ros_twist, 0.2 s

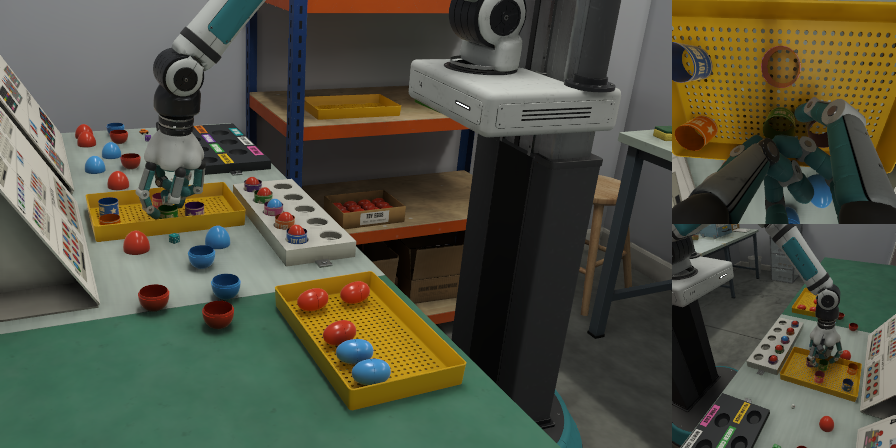R 680 19 35, 7 -9 -99, -66 74 -11, 20, tips 0 29 98, 31 -10 147, 5 -12 114, -6 -11 115, -31 -10 147. Camera 815 1249 527, -32 -86 -39, -94 33 5

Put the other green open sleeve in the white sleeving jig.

twist: {linear: {x: -0.001, y: 0.000, z: -0.024}, angular: {x: 0.00, y: 0.00, z: 0.00}}
gripper: {position: 0.022}
thumb: {thumb_x: 0.000, thumb_y: 0.000, thumb_z: 0.000}
index: {index_x: 0.000, index_y: 0.000, index_z: 0.000}
middle: {middle_x: 0.000, middle_y: 0.000, middle_z: 0.000}
ring: {ring_x: 0.000, ring_y: 0.000, ring_z: 0.000}
little: {little_x: 0.000, little_y: 0.000, little_z: 0.000}
